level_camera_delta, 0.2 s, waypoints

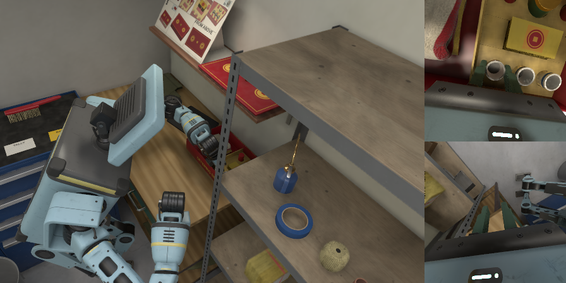R -53 1031 582, 0 100 0, -99 0 -17, 26. L 132 1137 1030, 31 93 21, 57 0 -82, 36. Base. Camera 1182, 6 68 73, 100 -9 0

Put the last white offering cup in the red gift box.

R500500500 L500500500500500500510 B500500500
